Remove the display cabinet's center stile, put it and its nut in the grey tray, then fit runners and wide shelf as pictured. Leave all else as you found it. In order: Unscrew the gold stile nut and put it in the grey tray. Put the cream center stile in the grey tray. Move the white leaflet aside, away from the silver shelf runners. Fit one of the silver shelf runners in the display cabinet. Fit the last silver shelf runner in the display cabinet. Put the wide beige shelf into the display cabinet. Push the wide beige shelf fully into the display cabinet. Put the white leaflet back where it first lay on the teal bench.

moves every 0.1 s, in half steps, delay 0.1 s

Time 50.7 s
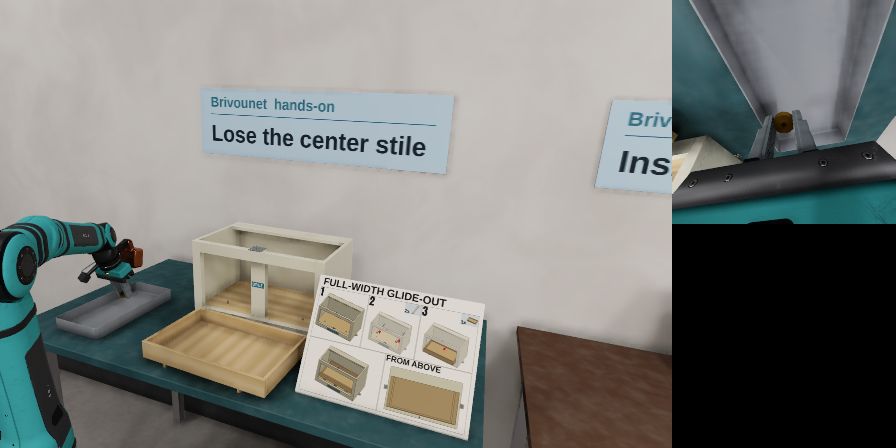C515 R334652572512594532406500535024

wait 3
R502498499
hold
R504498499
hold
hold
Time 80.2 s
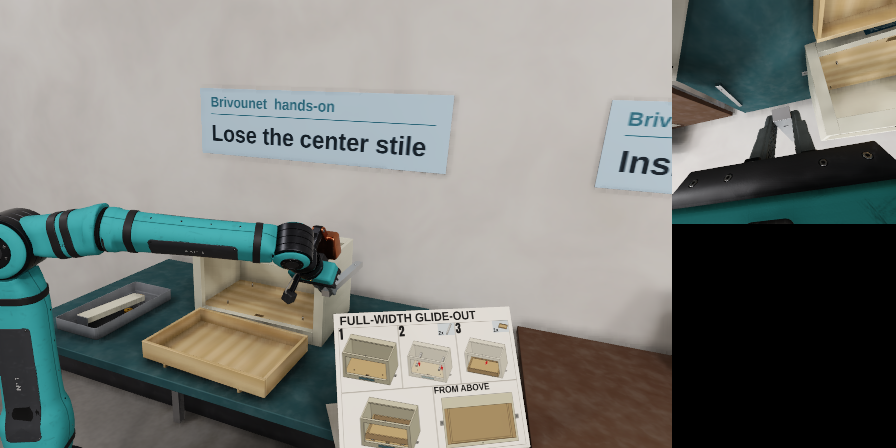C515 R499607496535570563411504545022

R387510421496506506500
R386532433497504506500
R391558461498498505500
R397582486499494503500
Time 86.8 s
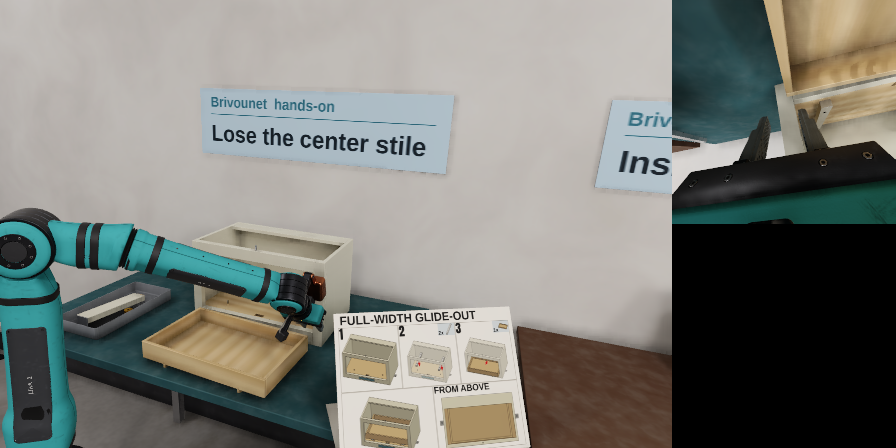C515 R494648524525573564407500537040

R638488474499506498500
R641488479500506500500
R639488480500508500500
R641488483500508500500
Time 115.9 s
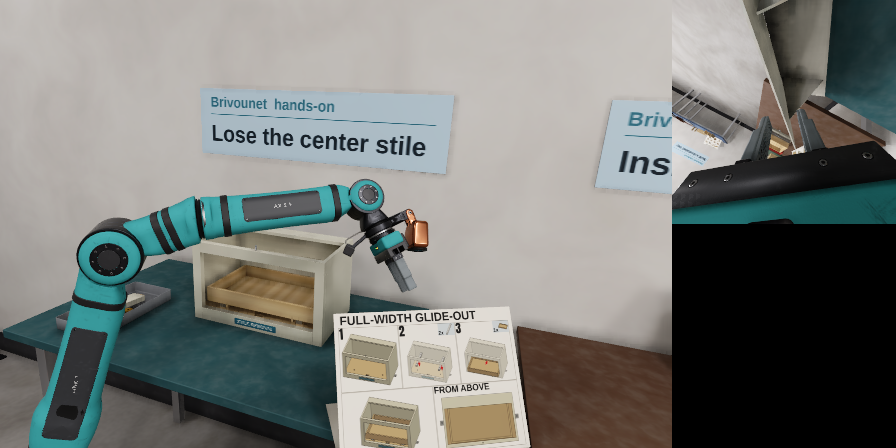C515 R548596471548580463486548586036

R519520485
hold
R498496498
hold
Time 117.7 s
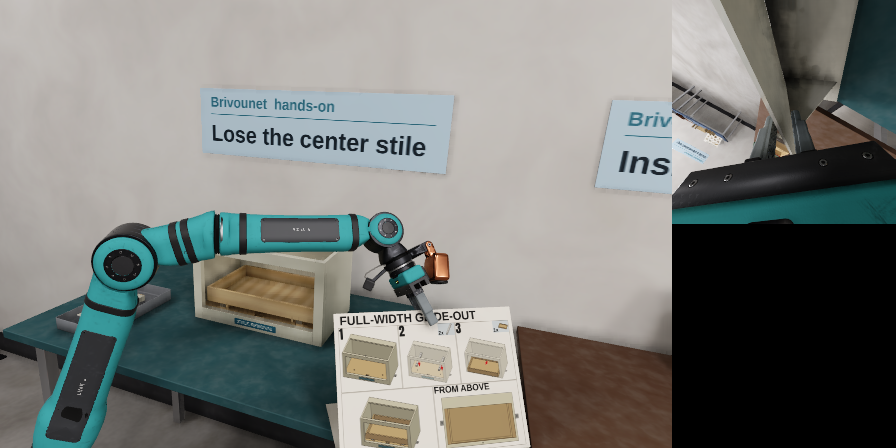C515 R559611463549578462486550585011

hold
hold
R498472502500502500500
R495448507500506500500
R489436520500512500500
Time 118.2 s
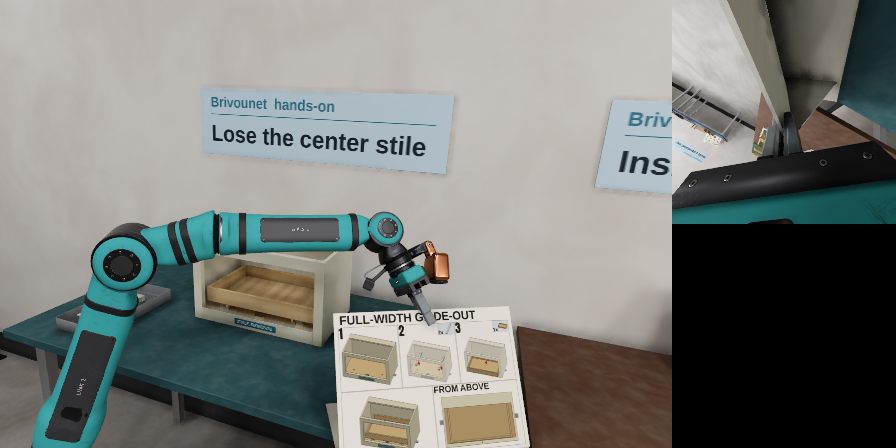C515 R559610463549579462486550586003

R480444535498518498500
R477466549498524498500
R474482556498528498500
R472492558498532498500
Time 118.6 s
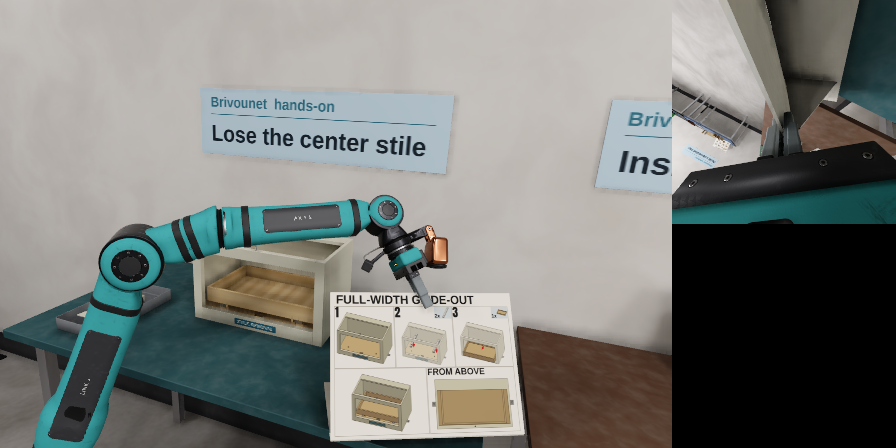C515 R557602468545579457494550586003

R471494559498532498500
R469496559498532498500
R471496560500530500500
R469496560500530500500
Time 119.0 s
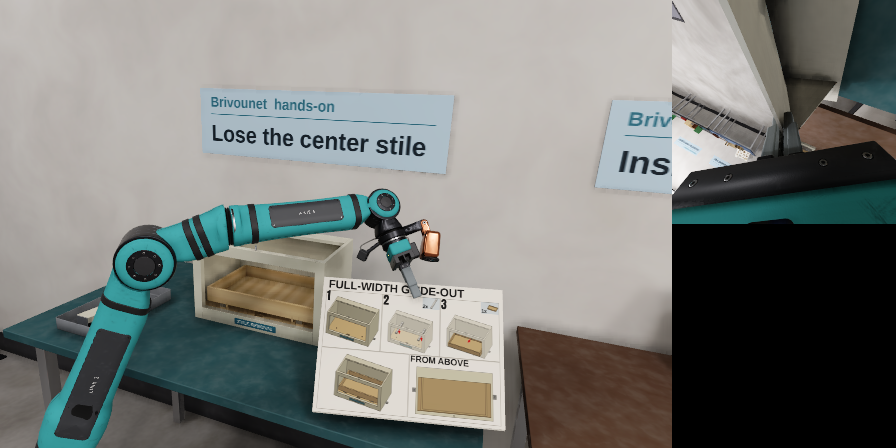C515 R552601480535578449513550585003

R469498558500530500500
R474516553498526498500
R480532541498522499500
R486530523
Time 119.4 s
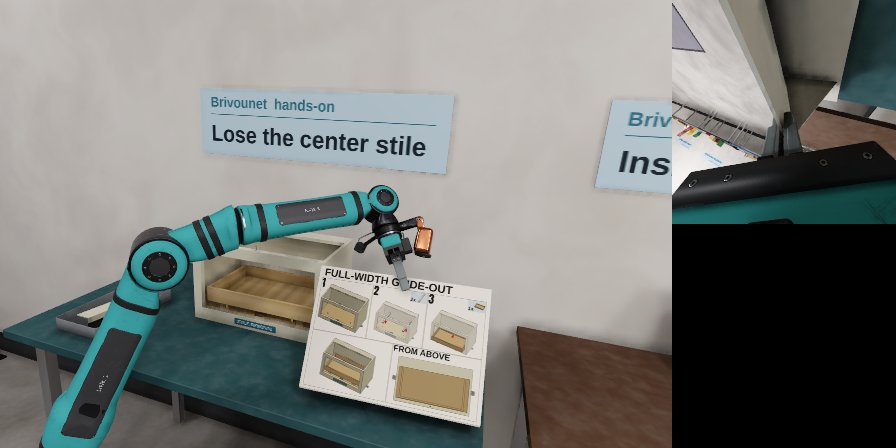C515 R548603489526578444527550582003

R491516510
hold
hold
hold
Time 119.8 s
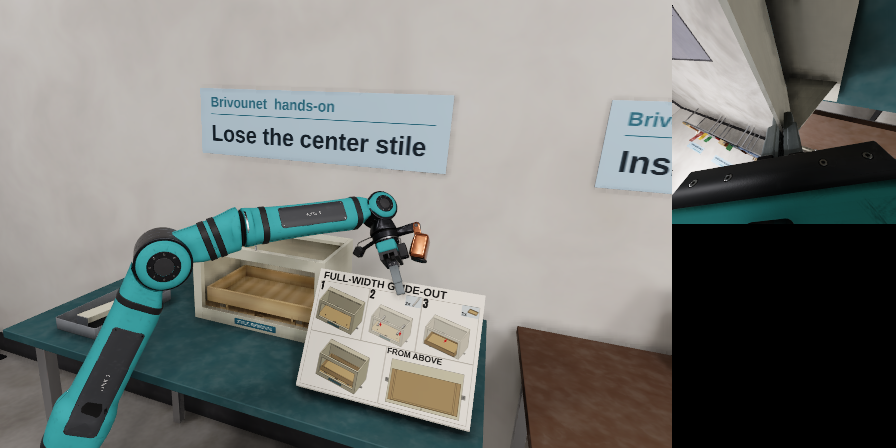C515 R546606492524578442530550581003

hold
R497504499
R497512499
R498520501499502503500
R500520500
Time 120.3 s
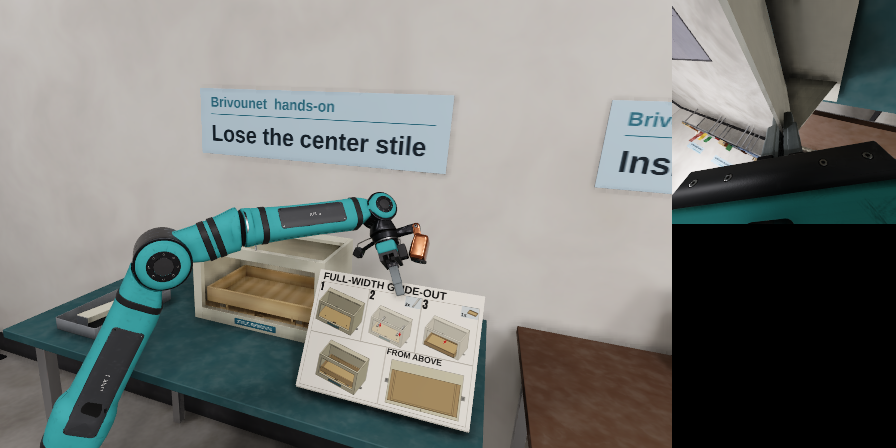C515 R546608492524578442530550581003

R500514500
R499506498500500500533
hold
R497498497
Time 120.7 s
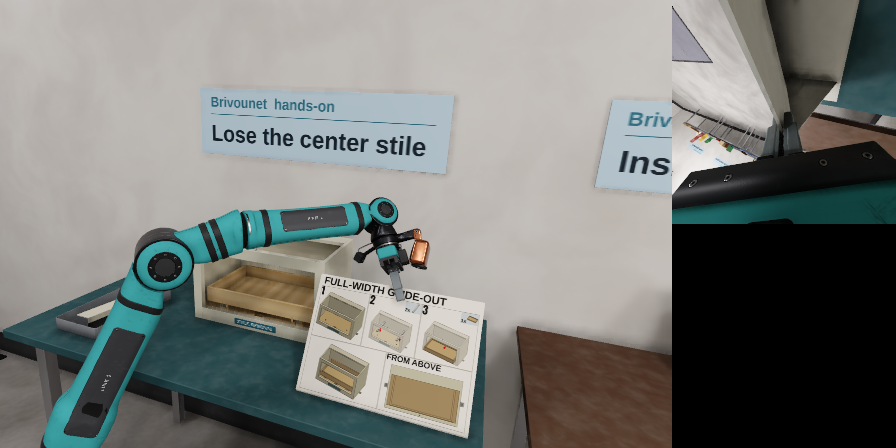C515 R547611492523578442531551581009

hold
hold
hold
R489472517
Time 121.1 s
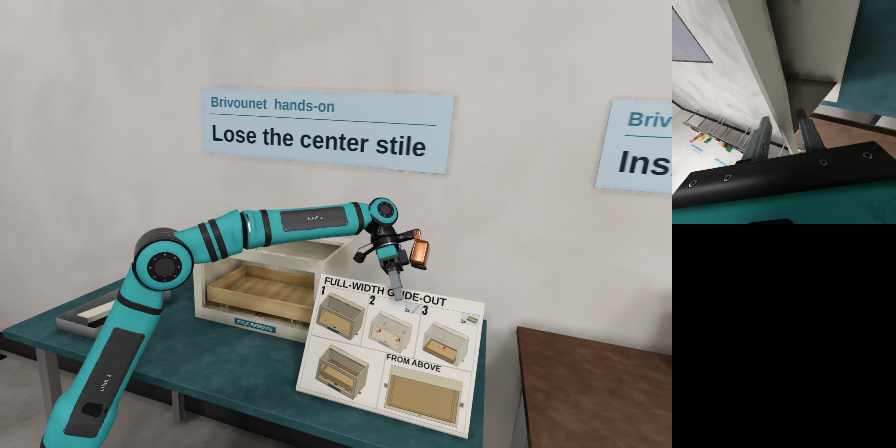C515 R547611492523578442530551581036

R480444537500500500514
R465414556502496499500
R454398560504492500500
R434394546511484502500
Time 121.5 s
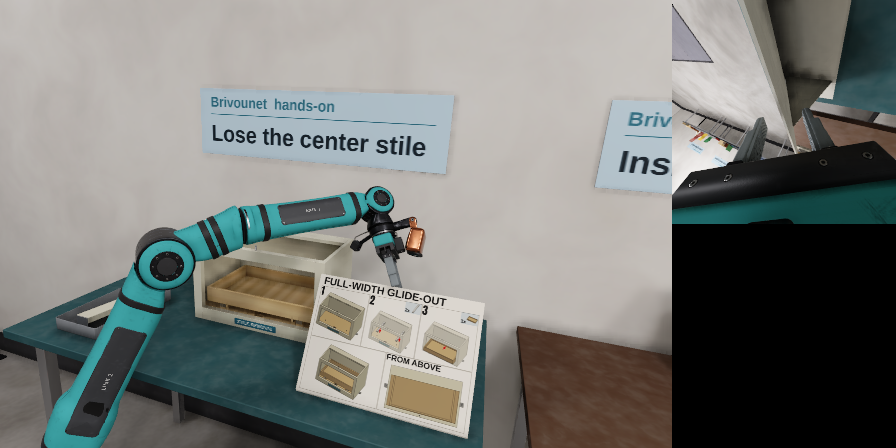C515 R543600499524579443529550582050

R416396527518476504500
R403402513525468505500
R397402503528466505500
R396404504528464504500
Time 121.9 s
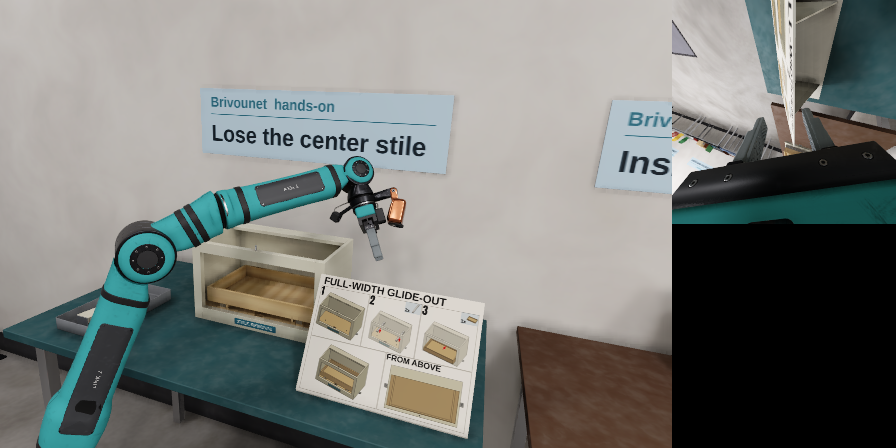C515 R528583503530585457514541590050

R396406506527464506500
R394404506527464505500
R394404506528464505500
R394402504528464504500
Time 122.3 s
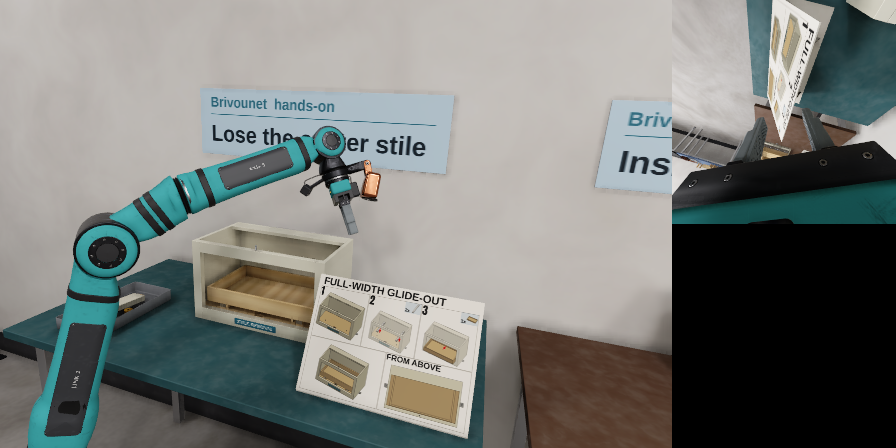C515 R513570505534591475496528596050

R393402505528464506500
R393402505528464505500
R393406505528466505500
R400412505526468504500
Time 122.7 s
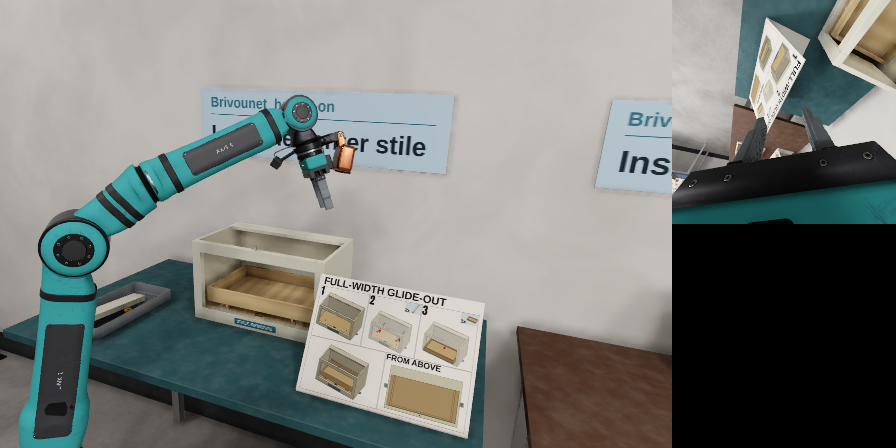C515 R493552506534594499473511596050

R413424504522472504500
R444448502515482505500
hold
hold
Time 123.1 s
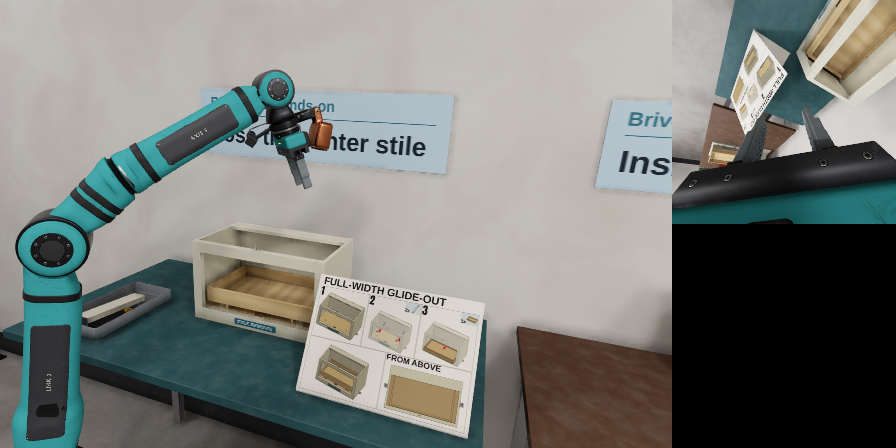C515 R483542507532594512461501592050

R496498498
hold
hold
hold
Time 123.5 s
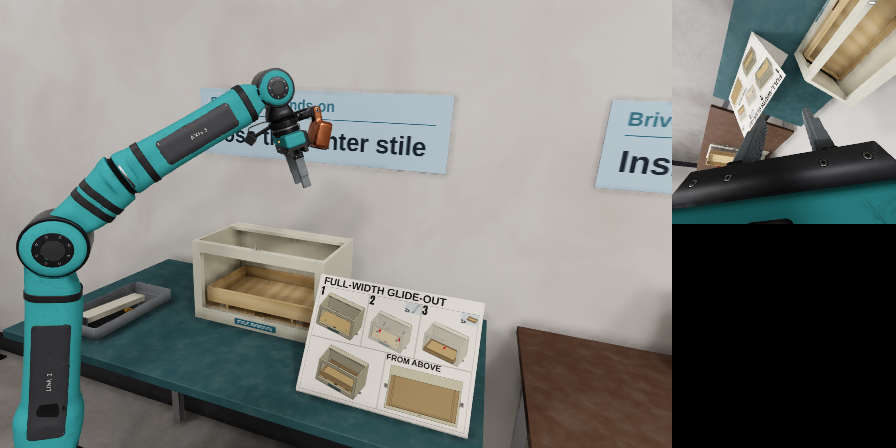C515 R482542507531594513461500592050

hold
hold
hold
hold
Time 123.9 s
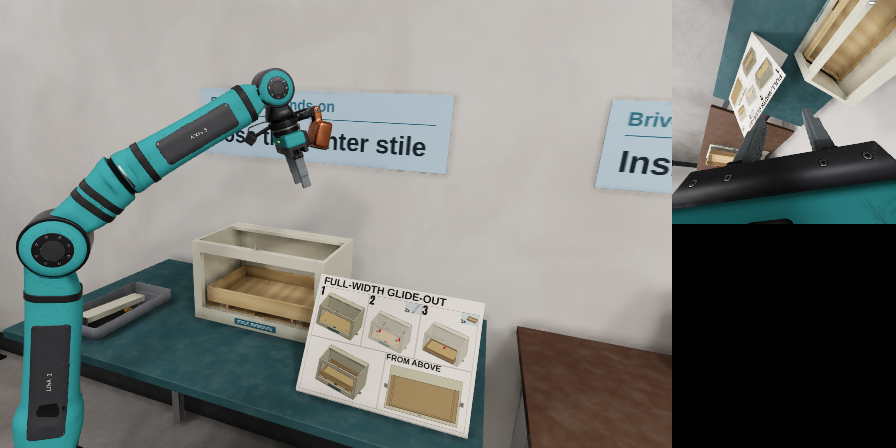C515 R482542507531594513461500592050

hold
hold
hold
hold
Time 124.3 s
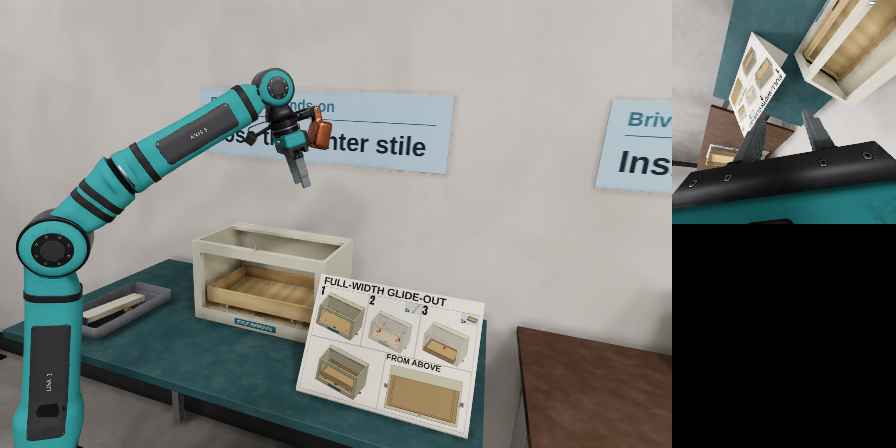C515 R482542507531594513461500592050

done
